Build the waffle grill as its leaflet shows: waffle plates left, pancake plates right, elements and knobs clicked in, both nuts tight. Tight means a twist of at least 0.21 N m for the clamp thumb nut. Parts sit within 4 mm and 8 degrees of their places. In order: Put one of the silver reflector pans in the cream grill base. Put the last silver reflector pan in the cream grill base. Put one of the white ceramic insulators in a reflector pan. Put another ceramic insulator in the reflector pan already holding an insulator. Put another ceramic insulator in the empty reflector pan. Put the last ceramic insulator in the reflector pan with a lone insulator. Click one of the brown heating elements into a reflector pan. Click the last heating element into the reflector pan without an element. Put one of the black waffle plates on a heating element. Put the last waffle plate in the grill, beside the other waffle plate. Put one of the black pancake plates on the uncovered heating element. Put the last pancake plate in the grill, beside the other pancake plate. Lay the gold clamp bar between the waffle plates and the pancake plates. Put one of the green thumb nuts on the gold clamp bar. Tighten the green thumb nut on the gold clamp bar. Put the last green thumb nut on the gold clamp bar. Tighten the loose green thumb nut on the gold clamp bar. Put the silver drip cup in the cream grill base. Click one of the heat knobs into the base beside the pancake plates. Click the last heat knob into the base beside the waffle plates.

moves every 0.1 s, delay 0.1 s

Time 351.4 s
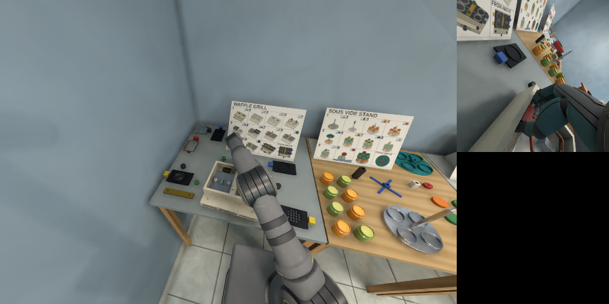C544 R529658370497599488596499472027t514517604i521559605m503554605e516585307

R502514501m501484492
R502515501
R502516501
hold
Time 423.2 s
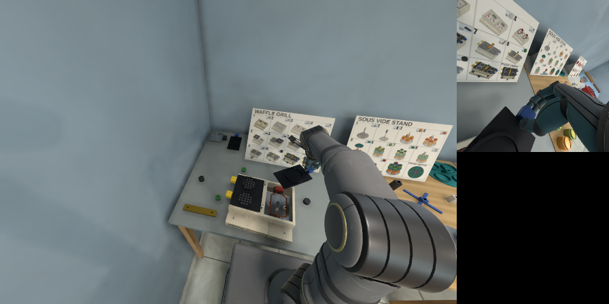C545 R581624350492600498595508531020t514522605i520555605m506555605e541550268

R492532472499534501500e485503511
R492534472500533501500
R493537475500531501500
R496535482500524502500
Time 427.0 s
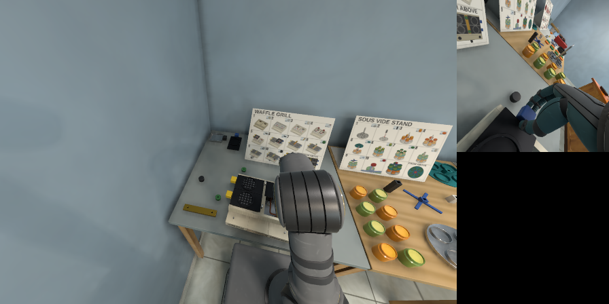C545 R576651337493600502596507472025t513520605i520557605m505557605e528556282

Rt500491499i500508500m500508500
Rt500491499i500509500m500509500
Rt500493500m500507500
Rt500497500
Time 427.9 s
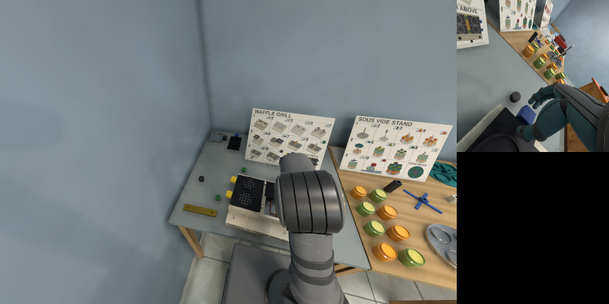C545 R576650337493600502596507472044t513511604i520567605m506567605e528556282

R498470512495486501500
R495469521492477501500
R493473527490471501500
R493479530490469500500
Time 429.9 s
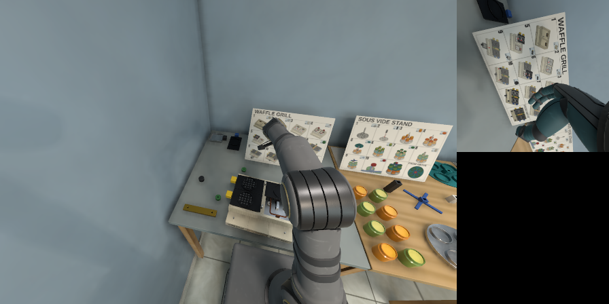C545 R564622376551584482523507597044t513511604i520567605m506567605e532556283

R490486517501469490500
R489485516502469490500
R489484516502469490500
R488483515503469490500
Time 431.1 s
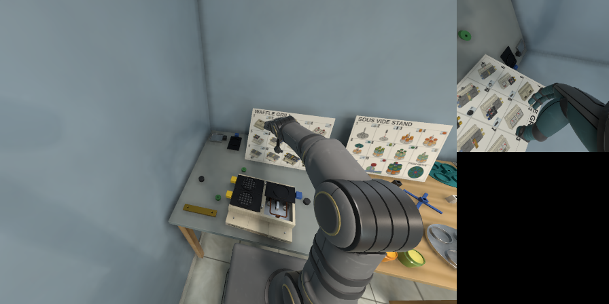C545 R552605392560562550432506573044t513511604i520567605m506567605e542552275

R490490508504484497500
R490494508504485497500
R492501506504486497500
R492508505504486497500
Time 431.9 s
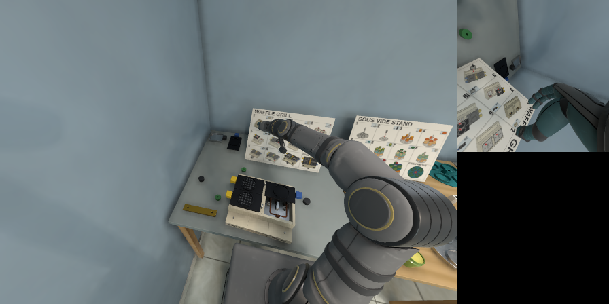C545 R545606397544553573413506548044t513511604i520567605m506567605e556554277

hold
hold
hold
R501502500
R501506500e498506500
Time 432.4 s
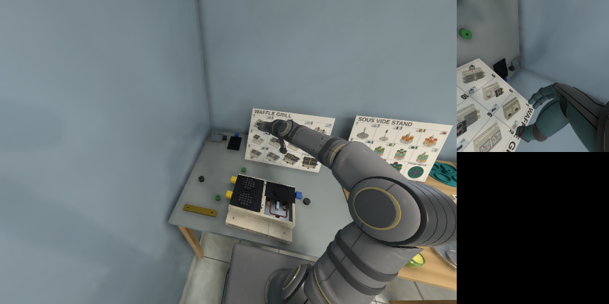C545 R545606397543553574412506547044t513511604i520567605m506567605e559554277

R501514500e498514500
R500522500e498522500
R501528500e501526501
R501531500e502527502
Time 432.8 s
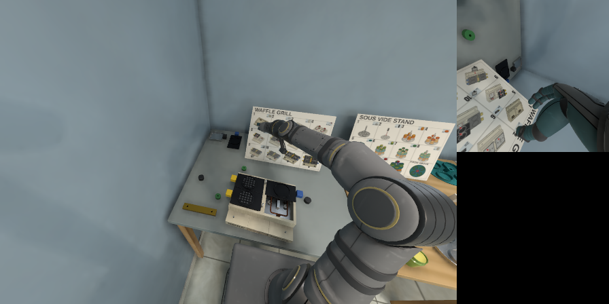C545 R545606397543553573412506547044t513511604i520567605m506567605e558554278

R501529500e502526501
R501526500e501525501
R501524500e500525500
R501524500e500525500
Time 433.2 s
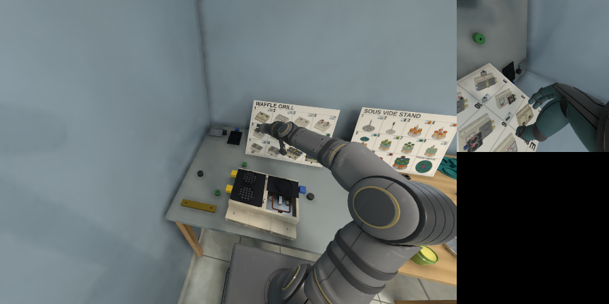C545 R545608397543553573412506547044t513511604i520567605m506567605e559555278

R501524500e500525500
R500524500e500525500
R500525500e500525500
R500524500e499525500
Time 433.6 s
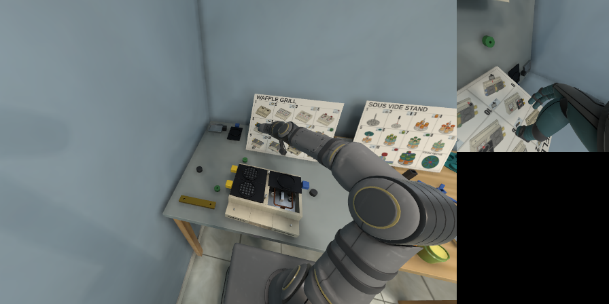C545 R545608397543553573412506547044t513511604i520567605m506567605e559555278

R501522501e499525500
R501518501e497524498
R501512500e498517498
hold
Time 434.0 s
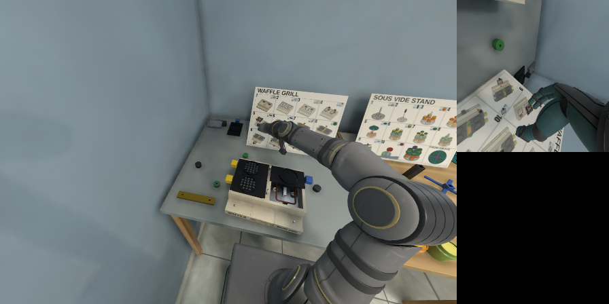C545 R545607397543553573412506547044t513511604i520567605m506567605e559554278

hold
R501500500
hold
hold
B501501500
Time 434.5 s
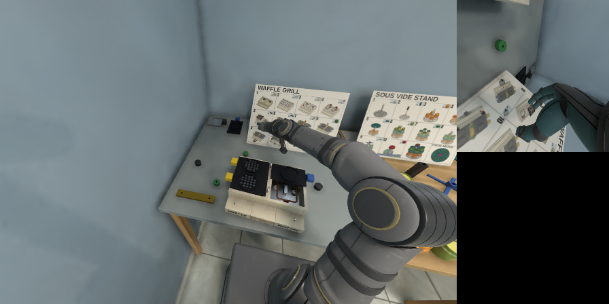C545 R545606397543553573412506547044t513511604i520567605m506567605e558554277

B503508500
B508521500
B514535500
B520547501
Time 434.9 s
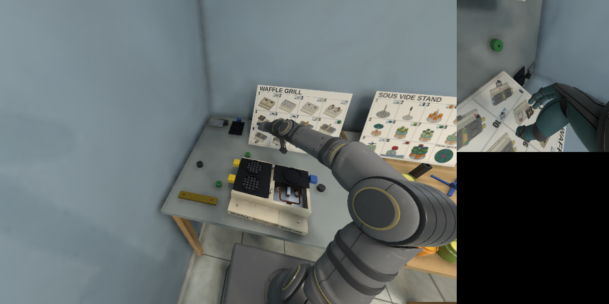C544 R545606397542553574412505547044t513511604i520567605m506567605e559554277

B523555501
B524559501
B524558500
B522553500
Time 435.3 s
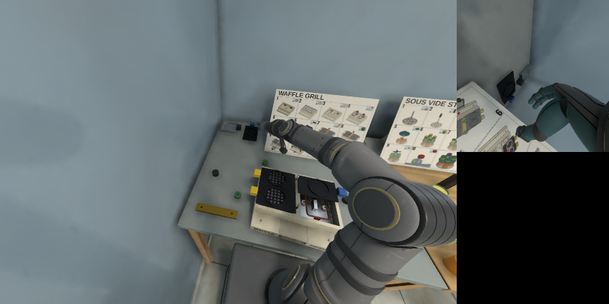C545 R545606397543553573412506547044t513511604i520567605m506567605e561554275

B518545500
B513533501
B508519500
hold
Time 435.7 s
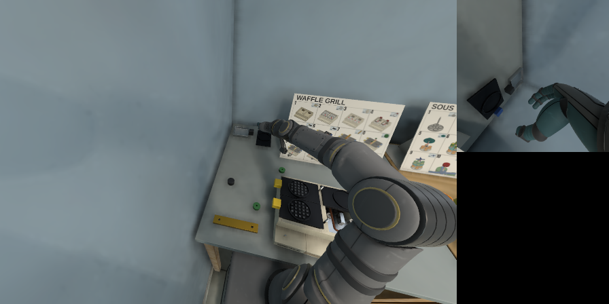C545 R545606397543553573412506547044t513511604i520567605m506567605e560554276

hold
hold
hold
hold
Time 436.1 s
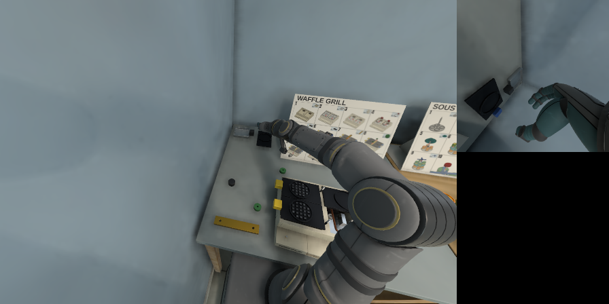C545 R545606397543553573412506547044t513511604i520567605m506567605e558554277

hold
R503502511
R505506523
R507511538
R509514547
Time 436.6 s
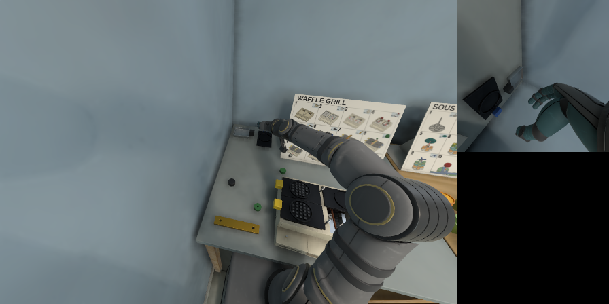C545 R545606399543553573412506547044t513511604i520567605m506567605e559556281

R511516555
R512518559
R511520558
R510521553
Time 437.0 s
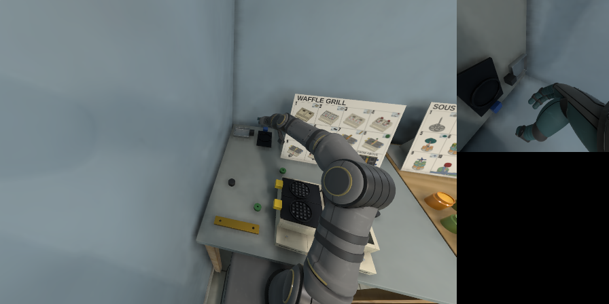C545 R549611415542553573412506547044t513511604i520567605m506567605e559566297

R508522542501499499500
R507524530
R505523516
R503520507
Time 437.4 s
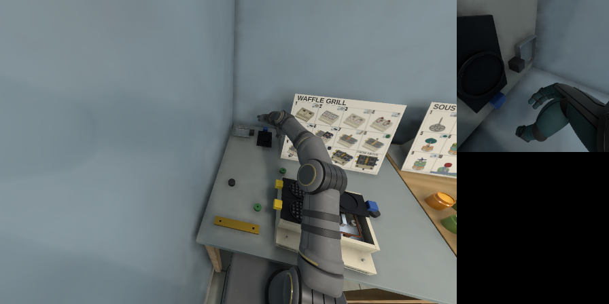C545 R552620434542553573411507546044t513511604i520567605m506567605e557583311

R501512502
hold
hold
hold
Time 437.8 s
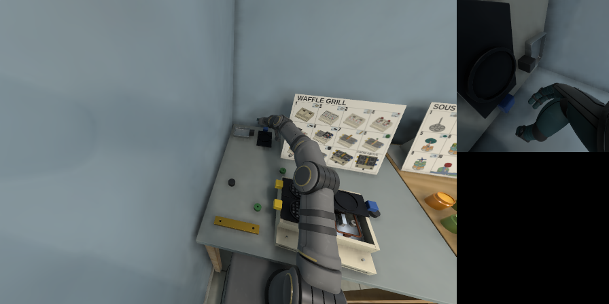C545 R552625436542553574411506546044t513511604i520567605m506567605e557588313

R501510498
R501521497
R502526497
R501523499
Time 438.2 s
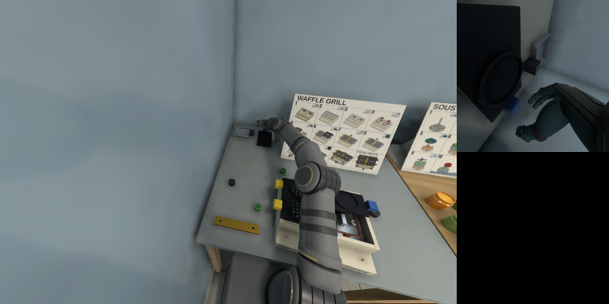C545 R553630435542552574412506546044t513511604i520567605m506567605e558588313

R501517500500501500500
R500513500
R500508499
hold
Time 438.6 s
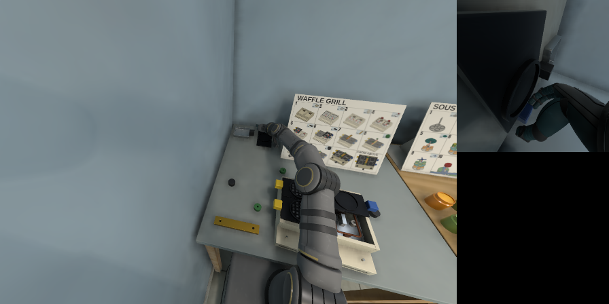C545 R553636435543552574412506547044t513511604i520567605m506567605e559590313

hold
R501499500
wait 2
Rt500504500i500497500m500497500
Rt500506500i500495500m500495500
Rm500495500
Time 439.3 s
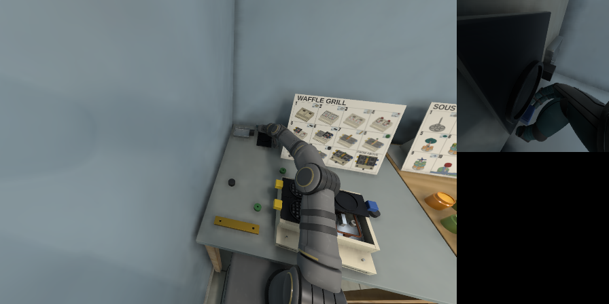C545 R553636435543552574412506547043t513511604i520567605m506567605e559591313

Rt500504500i500495500m500495500
Rt500504500i500495500m500495500
Rt500504500i500496500m500495500
Rt500504500i500496500m500500499
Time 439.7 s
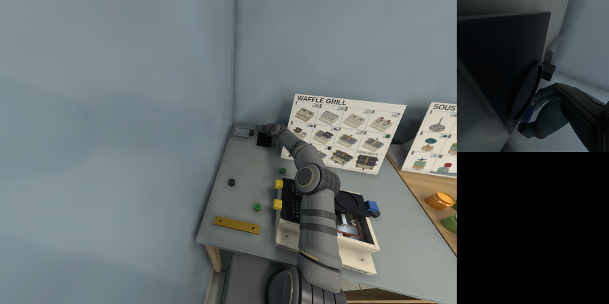C545 R553636435543552574412506547031t513517604i520560605m506561605e559591313

Rt500499500i500496500m500501500
Ri500498500
Rt501513497i499495499m500492498
Rt502528491i498488496m499486495
Rt504536484i498482493m499482492
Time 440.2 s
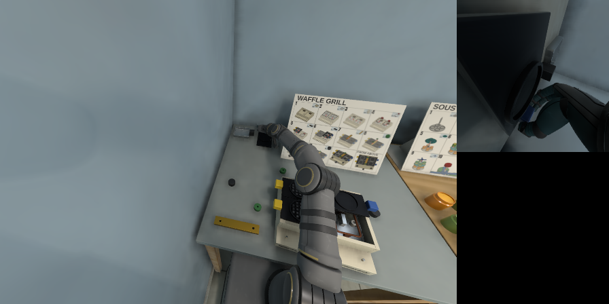C545 R553636435543552574412506547029t513518604i520557605m506560605e559591313

Rt504534485m499483493
Rt504534485i498482494m499483493
R500498500
R500491500
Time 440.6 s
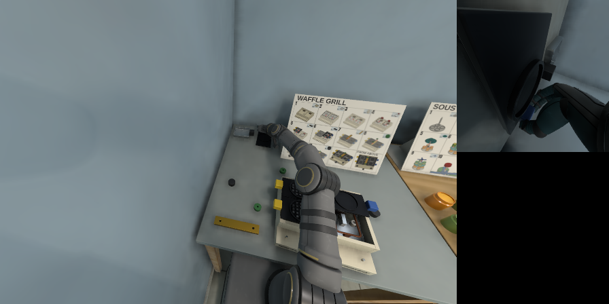C545 R553636435543553574412506547023t513521604i520556605m505557605e559591313

R500483500
R500476499500500500500
R501476499
R501481500
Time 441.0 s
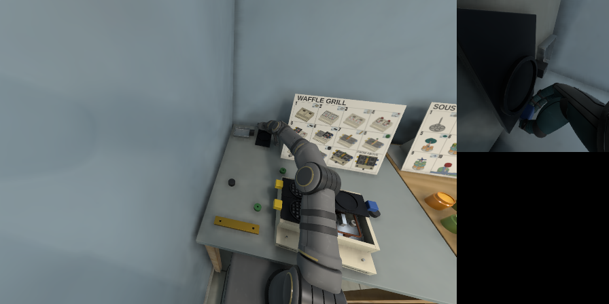C545 R553631435543553574412506547023t514521604i520556605m505557605e559589313

hold
hold
R500499499
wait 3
Rt501534484i498482493
hold
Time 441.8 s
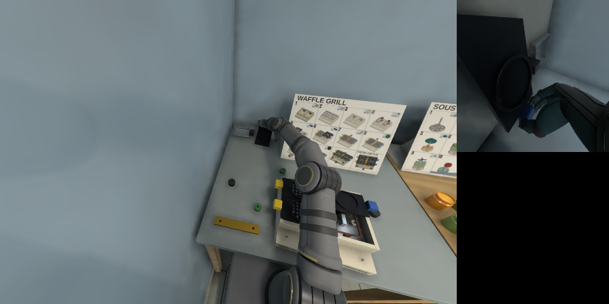C545 R553628435543552574412506547023t514521604i520556605m505557605e558587312

R500498499499500500500
hold
hold
hold
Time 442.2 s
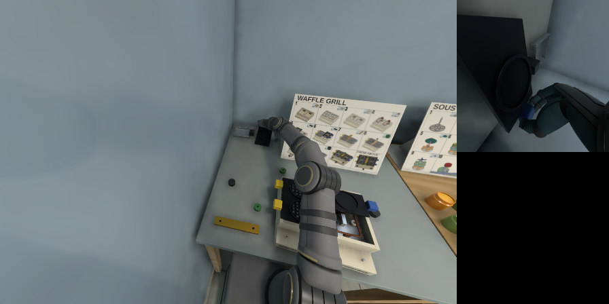C545 R553628435543553573412507547022t514522604i520556605m505557605e558587312

R500489499
R500478499500501500500
R500463498499503501500
R499453495498507501500
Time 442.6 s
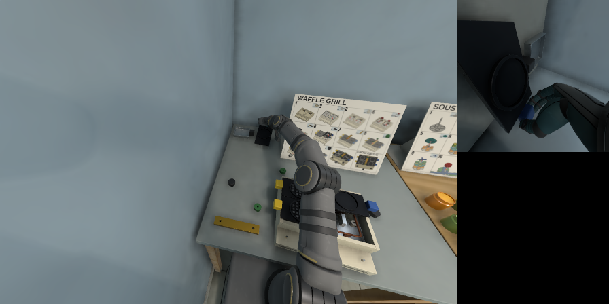C545 R552623435543553573412507547022t513522604i520556605m505557605e557586312

R494446485496510502500
R490446472496513502500
R487461454495516503500
R487479439495518503500t501533485
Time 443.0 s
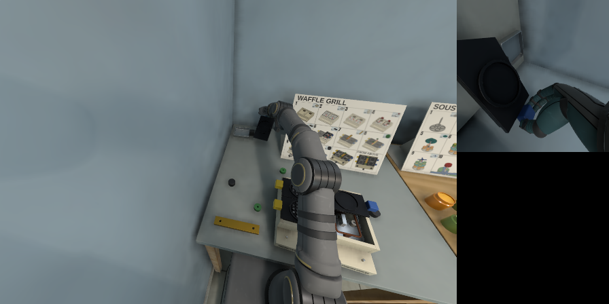C545 R550606429550556566418507557022t513522604i520556605m505557604e550577308

R488494430495519504500
R491498429495519505500
R494499439496517505500e470473451
R496500452496514504500
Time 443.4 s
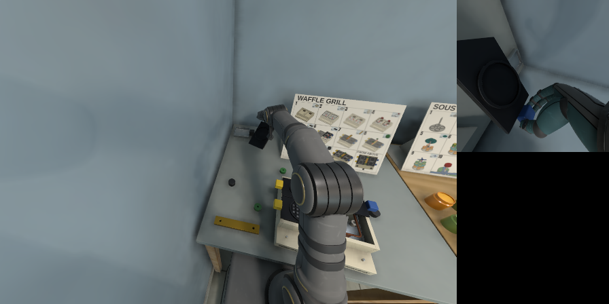C545 R546603405560562551432506573022t512522604i520556605m505557604e539558289

R496501461497511503500
R497502464497510502500
R496505465497510502500
R496509466497510502500
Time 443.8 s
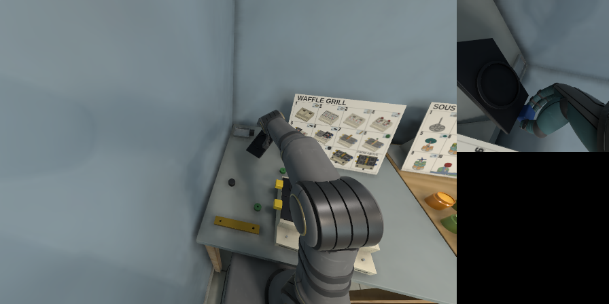C545 R545603392564565541441506581022t512522604i520556605m505557604e533553276

R496512467497509502500
R497515467498509503500
R497528466498511503500
R496541467498513504500
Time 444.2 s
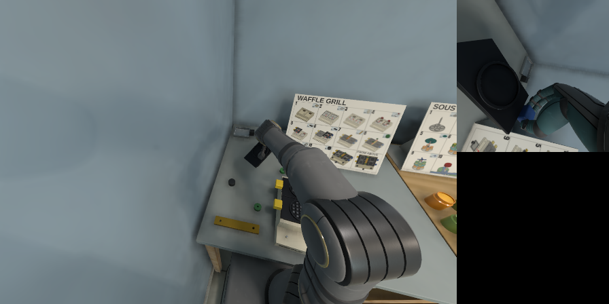C545 R544608379566568532452506587022t512522604i520556605m505557604e534550269

R497549474497512504500
R498547484498510503500
R500539493498507502500
R500530497499504502500
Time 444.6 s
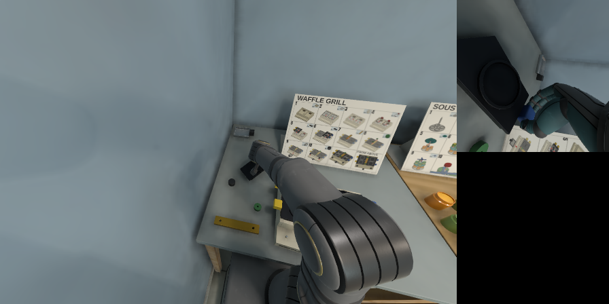C545 R543624370567571521464507593022t512522604i520556605m505557605e532551268

R501518499
hold
hold
hold
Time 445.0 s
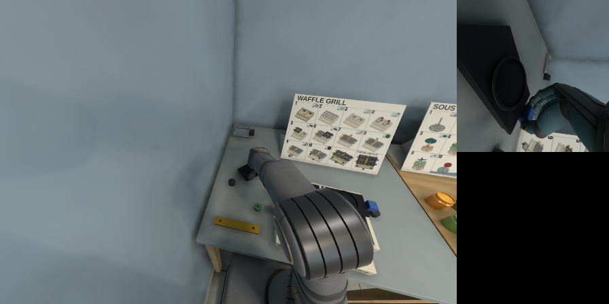C545 R543631370567572519466507594022t511522604i520556605m505557605e526552270

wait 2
R500500500500500499500
hold
R500500501
hold
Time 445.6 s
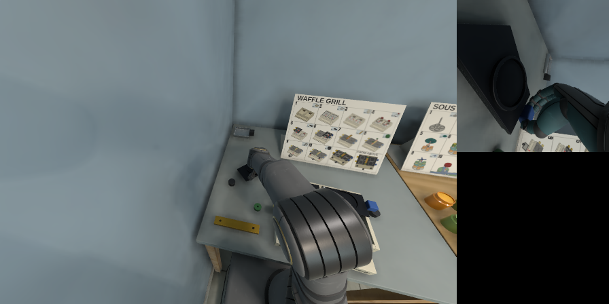C545 R542631370567572519466507594022t511522604i520556605m505557605e526553270

hold
hold
R502504499502498509500
R503509499504497516500t505533485
R503514498504497516500
